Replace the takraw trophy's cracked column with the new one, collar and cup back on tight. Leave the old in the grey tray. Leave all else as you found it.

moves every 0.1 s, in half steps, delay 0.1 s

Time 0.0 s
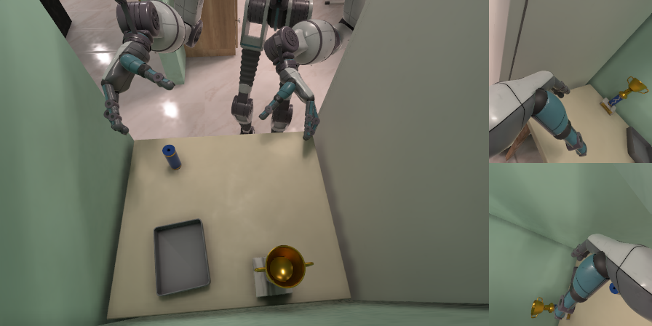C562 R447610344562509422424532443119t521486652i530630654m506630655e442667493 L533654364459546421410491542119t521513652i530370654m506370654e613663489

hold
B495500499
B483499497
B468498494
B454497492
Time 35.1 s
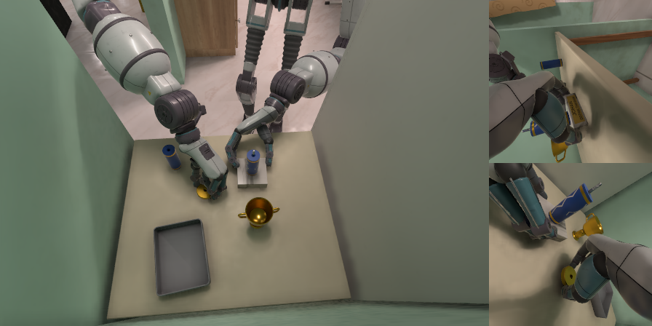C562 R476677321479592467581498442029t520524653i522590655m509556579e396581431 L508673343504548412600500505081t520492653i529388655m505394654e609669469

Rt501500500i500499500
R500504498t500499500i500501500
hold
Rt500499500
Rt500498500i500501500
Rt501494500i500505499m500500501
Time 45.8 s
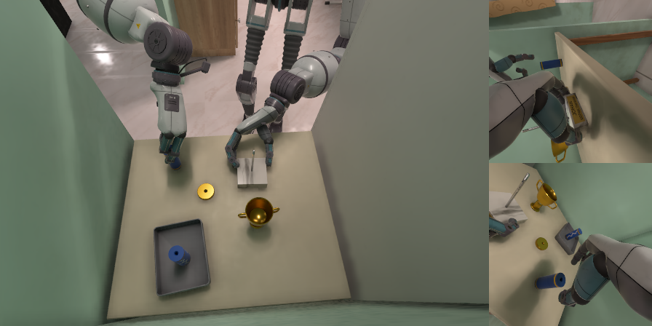C562 R451650342462592487526497404049t522511654i522604654m509555593e380576450 L508673343504548412600500505081t521492653i529388655m505394654e609669468

R499534506t500508500i500491500
R499536504t500510500i500490500
R499532502t500510500i501490500
R500528502t500510500i501489500
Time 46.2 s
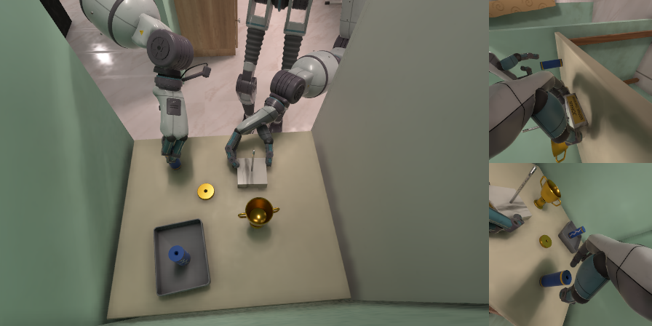C562 R451655343462592487526498404037t522518654i522595655m509555593e380579451 L508673343504548412600500505081t521492653i529388655m505394654e609669468

R500522500t500510500i501489500
R500514500t500510500i501494500
R500508500t500510500i501494500
R500504500t500502499i500495499m500500499
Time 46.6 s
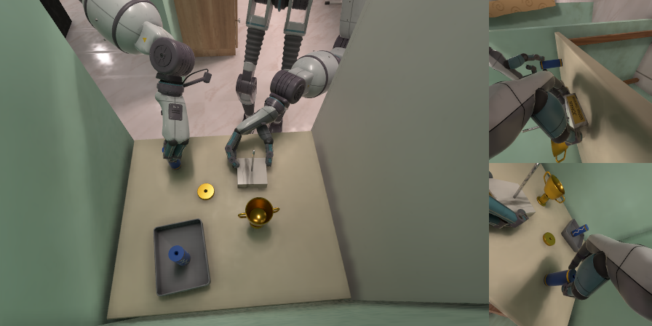C562 R451660344462592487526497404019t521530654i523583655m509555593e381581451 L508673343504548412600500505081t521492653i529389655m505394654e609669468

Rt501507497i502486496m500500496
R500498498t502516495i503478493
R504476499t503522494i504478493m500500496e495482497
R512446497500498500500t502524494i503478493m500500496e494470493
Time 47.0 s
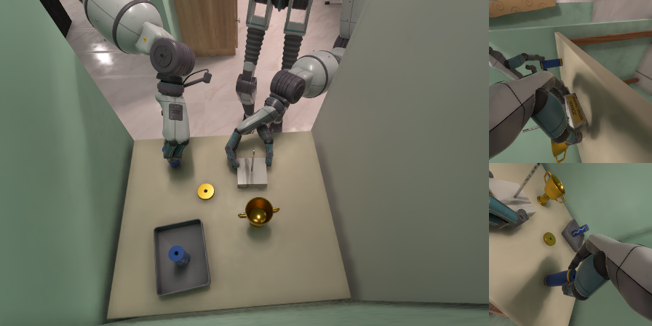C562 R451660344462592487526498404017t521530653i523580654m509555590e381581451 L508673343504548412600500505081t521492653i529389655m505394654e609669468

R533424494500494500500m500500496e500464484
R558420492502488500500m500500496e510466473
R576422490502484500500t503523494m500500496e519468460 Lt506468497i499523499m502510498
R583428488500484500500e524470455
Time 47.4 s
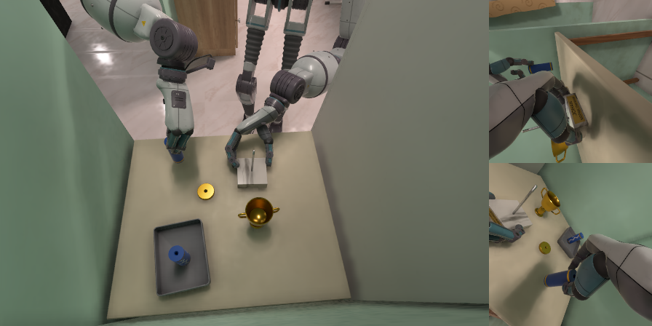C562 R457647343463592485531497405016t521531653i523580654m509555585e381575448 L508673343504548412600500505081t521492653i529389655m505394654e609670468

R588430489500482500500m500500496e529470452
R587428487500482500500e531468451
R587428487502482500500e533468451
R588432489502482500500m500501499e537468450
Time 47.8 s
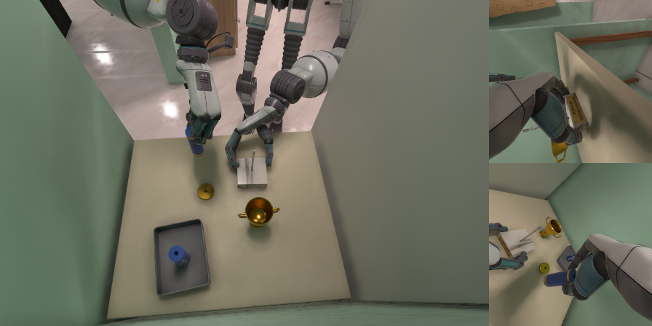C562 R475631341465592481542497409016t521531653i523580654m509555580e387568438 L508673343504548412600500505081t520492653i529389655m505394654e609670469

R590434488500482500500e541468449
R594442487500482500500e545472448
R596464487502480500500e549482449
R591482486500480498500e550490453
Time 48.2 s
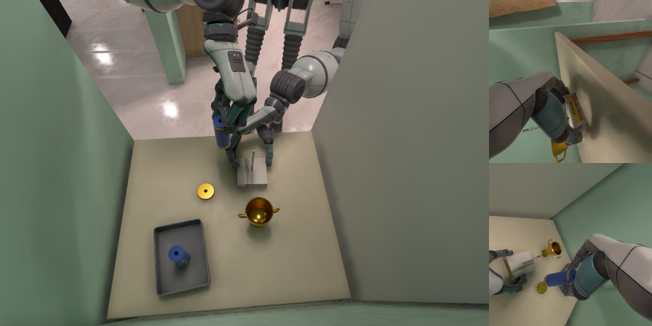C562 R494618339467592477554498416017t521531653i523580654m509556579e396562427 L508673343504548412600500505081t520492653i529389655m505394654e609670469

R574508490500484498500
R550520494500490500500
R526516496
hold
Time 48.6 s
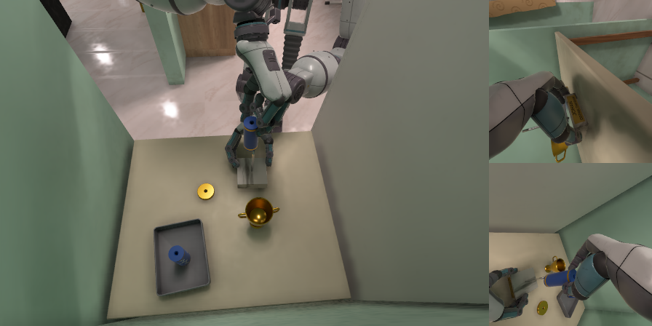C562 R510618336470592473563498422017t521531653i523580654m509556579e404562419 L508673343504548412600500505081t520492653i529389655m505394654e609670469

hold
hold
R500512498
R501524496
